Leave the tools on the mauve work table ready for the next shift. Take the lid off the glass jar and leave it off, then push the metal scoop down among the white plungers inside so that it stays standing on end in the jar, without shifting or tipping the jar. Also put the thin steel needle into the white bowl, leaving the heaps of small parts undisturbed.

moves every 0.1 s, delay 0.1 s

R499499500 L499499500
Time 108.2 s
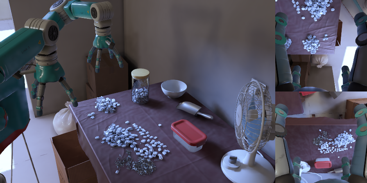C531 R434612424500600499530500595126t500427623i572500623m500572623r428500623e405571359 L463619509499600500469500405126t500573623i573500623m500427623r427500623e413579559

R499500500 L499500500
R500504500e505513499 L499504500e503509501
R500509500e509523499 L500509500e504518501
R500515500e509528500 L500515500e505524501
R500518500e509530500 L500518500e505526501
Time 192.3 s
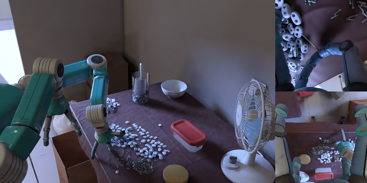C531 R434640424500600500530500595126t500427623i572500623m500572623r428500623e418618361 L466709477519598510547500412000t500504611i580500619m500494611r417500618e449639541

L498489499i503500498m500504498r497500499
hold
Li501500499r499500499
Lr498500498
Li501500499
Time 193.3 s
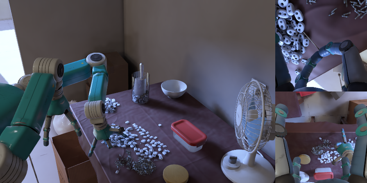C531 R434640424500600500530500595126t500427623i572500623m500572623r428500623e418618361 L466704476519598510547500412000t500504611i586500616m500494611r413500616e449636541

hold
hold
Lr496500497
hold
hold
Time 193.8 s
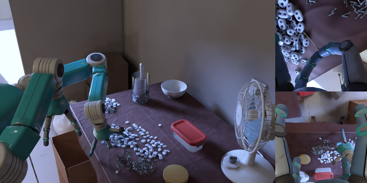C531 R434640424500600500530500595126t500427623i572500623m500572623r428500623e418618361 L466704476519598510547500412000t500504611i586500616m500494611r413500616e449636541

hold
hold
hold
hold
hold
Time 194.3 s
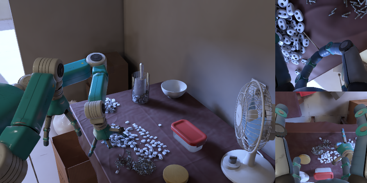C531 R434640424500600500530500595126t500427623i572500623m500572623r428500623e418618361 L466704476519598510547500412000t500504611i586500616m500494611r412500615e449636541

hold
hold
hold
hold
hold
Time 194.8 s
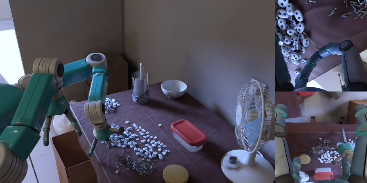C531 R434640424500600500530500595126t500427623i572500623m500572623r428500623e418618361 L466704476519598510547500412000t500504611i586500616m500494611r411500615e449636541

hold
hold
hold
hold
hold
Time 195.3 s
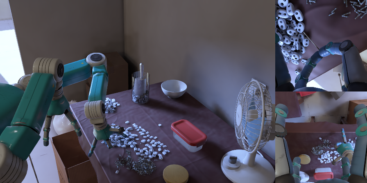C531 R434640424500600500530500595126t500427623i572500623m500572623r428500623e418618361 L466704476519598510547500412000t500504611i586500616m500494611r411500615e449636541

hold
hold
hold
hold
hold
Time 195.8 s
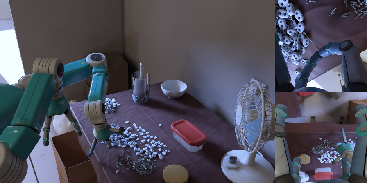C531 R434640424500600500530500595126t500427623i572500623m500572623r428500623e418618361 L466704476519598510547500412000t500504611i586500616m500494611r411500615e449636541

hold
hold
hold
hold
hold
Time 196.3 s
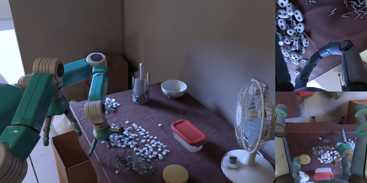C531 R434640424500600500530500595126t500427623i572500623m500572623r428500623e418618361 L466704476519598510547500412000t500504611i586500616m500494611r411500615e449636541

hold
hold
hold
hold
hold
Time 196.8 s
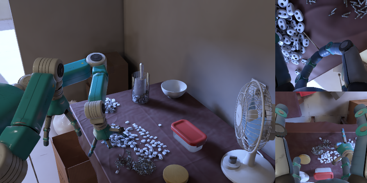C531 R434640424500600500530500595126t500427623i572500623m500572623r428500623e418618361 L466704476519598510547500412000t500504611i586500616m500494611r411500615e449636541

hold
hold
hold
hold
hold
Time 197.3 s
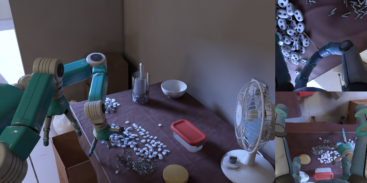C531 R434640424500600500530500595126t500427623i572500623m500572623r428500623e418618361 L466704476519598510547500412000t500504611i586500616m500494611r411500615e449636541

hold
hold
hold
hold
hold
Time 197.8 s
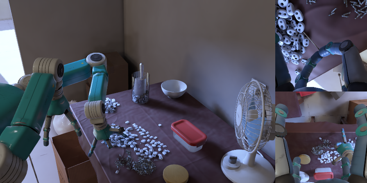C531 R434640424500600500530500595126t500427623i572500623m500572623r428500623e418618361 L466704476519598510547500412000t500504611i586500616m500494611r411500615e449636541

hold
hold
hold
hold
hold
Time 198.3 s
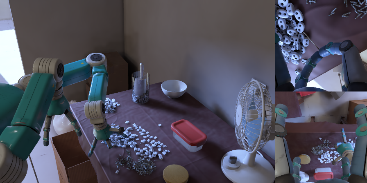C531 R434640424500600500530500595126t500427623i572500623m500572623r428500623e418618361 L466704476519598510547500412000t500504611i586500616m500494611r411500615e449636541

hold
hold
hold
hold
hold
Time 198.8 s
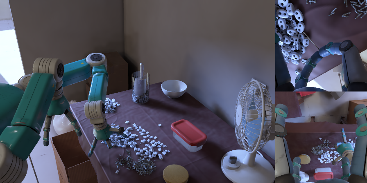C531 R434640424500600500530500595126t500427623i572500623m500572623r428500623e418618361 L466704476519598510547500412000t500504611i586500616m500494611r411500615e449636541

hold
hold
hold
hold
hold
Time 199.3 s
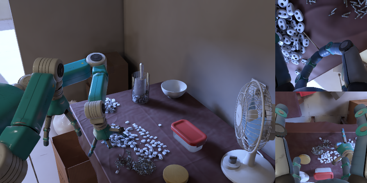C531 R434640424500600500530500595126t500427623i572500623m500572623r428500623e418618361 L466704476519598510547500412000t500504611i586500616m500494611r411500615e449636541

hold
hold
hold
hold
hold
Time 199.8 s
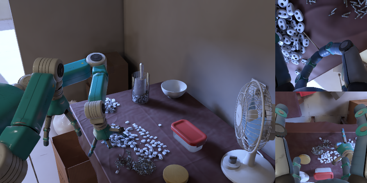C531 R434640424500600500530500595126t500427623i572500623m500572623r428500623e418618361 L466704476519598510547500412000t500504611i586500616m500494611r411500615e449636541

hold
hold
hold
hold
hold
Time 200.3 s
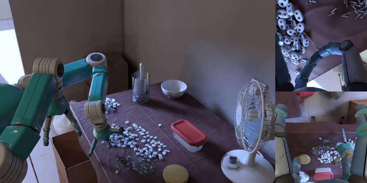C531 R434640424500600500530500595126t500427623i572500623m500572623r428500623e418618361 L466704476519598510547500412000t500504611i586500616m500494611r411500615e449636541

hold
hold
hold
hold
hold
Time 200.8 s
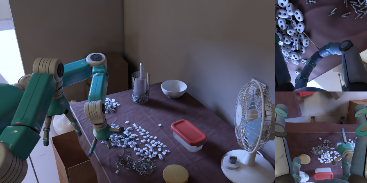C531 R434640424500600500530500595126t500427623i572500623m500572623r428500623e418618361 L466704476519598510547500412000t500504611i586500616m500494611r411500615e449636541

hold
hold
hold
hold
hold
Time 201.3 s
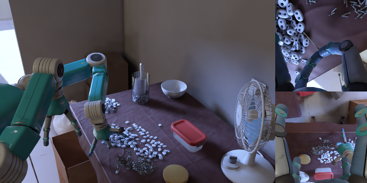C531 R434640424500600500530500595126t500427623i572500623m500572623r428500623e418618361 L466704476519598510547500412000t500504611i586500616m500494611r411500615e449636541

hold
hold
hold
hold
hold
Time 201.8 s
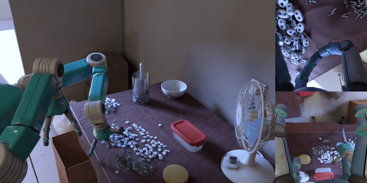C531 R434640424500600500530500595126t500427623i572500623m500572623r428500623e418618361 L466704476519598510547500412000t500504611i586500616m500494611r411500615e449636541

hold
hold
hold
hold
hold
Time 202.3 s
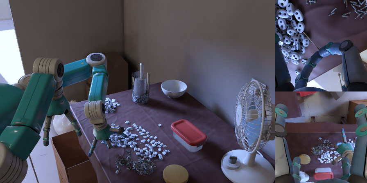C531 R434640424500600500530500595126t500427623i572500623m500572623r428500623e418618361 L466704476519598510547500412000t500504611i586500616m500494611r411500615e449636541

hold
hold
hold
hold
hold
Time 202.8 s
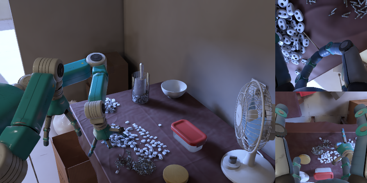C531 R434640424500600500530500595126t500427623i572500623m500572623r428500623e418618361 L466704476519598510547500412000t500504611i586500616m500494611r411500615e449636541

hold
hold
hold
hold
hold
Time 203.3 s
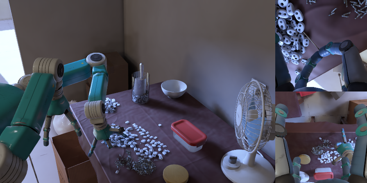C531 R434640424500600500530500595126t500427623i572500623m500572623r428500623e418618361 L466704476519598510547500412000t500504611i586500616m500494611r411500615e449636541

hold
hold
L500496501501500500500
L505483502504504502500
L510470505506509504500
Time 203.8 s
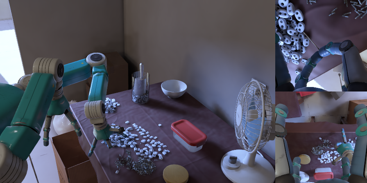C531 R434640424500600500530500595126t500427623i572500623m500572623r428500623e418618361 L466704477519598511547501412000t500504611i586500616m500494611r411500615e449636541

L514466511508512505500
L517468517510513506500
L522475525511514506500
L524483531510514506500
L525486535510514506500
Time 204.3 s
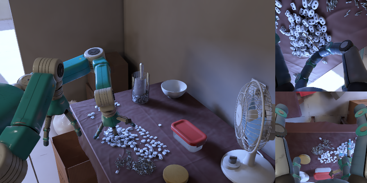C531 R434640424500600500530500595126t500427623i572500623m500572623r428500623e418618361 L474688484513596523526519405000t500504611i586500616m500494611r411500615e448629541

L525487535510515505500
L525487535510515505500e495494504
L525487535511514506500e496493503
L525487534511514506500
L525487534510515506500
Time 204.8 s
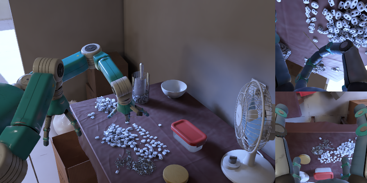C531 R434640424500600500530500595126t500427623i572500623m500572623r428500623e418617361 L487682502510593536500536407000t500504611i586500616m500494611r411500615e445626544

L525487535510515505500
L524488534511514505500
L524489532511514506500
L524490531510515506500
L523491530510515506500
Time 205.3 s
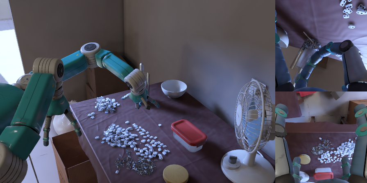C531 R434640424500600500530500595126t500427623i572500623m500572623r428500623e418617361 L503676523512584552468553421000t500504611i586500616m500494611r411500615e444625545

L523492529510514506500
L522494528510514506500
L522495528511515505500
L522495527511515505500
L521496525510514506500
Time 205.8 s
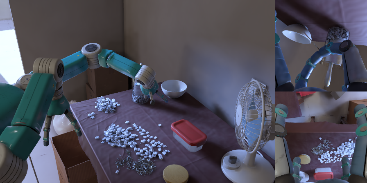C531 R434640424500600500530500595126t500427623i572500623m500572623r428500623e418617361 L515672538518576562445560442000t500504611i586500616m500494611r411500615e445626544

L521498524510514506500
L521499524510515506500
L520499523510515505500
L520498523510514505500
L520499523510514506500
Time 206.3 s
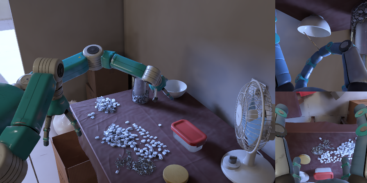C531 R434640424500600500530500595126t500427623i572500623m500572623r428500623e418617361 L528671553529565570425561475000t500504611i586500616m500494611r411500615e446627543

L520499523510514506500
L520499523511514506500
L520499523511514506500
L520499523510514505500
L520500524510515505500
